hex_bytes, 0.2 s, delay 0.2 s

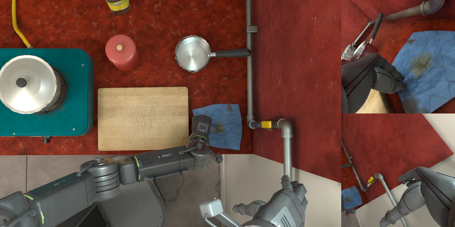R 165 503 -120, 0 100 0, 88 0 47, 81, tips 13 -10 103, 18 89 104, 3 90 105, -11 90 102, -24 88 86. L 130 1052 1, 0 100 2, -29 2 -96, 0, tips 12 -31 106, 17 -44 106, 4 -43 106, -11 -38 103, -24 -40 92. Camera 1700, 1 100 4, 100 -1 0

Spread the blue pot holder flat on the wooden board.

8028058028008008000008008008008008008008008008008008008008008008008007FD7AB800800800FFF800800800800800800800800800800800800800800800
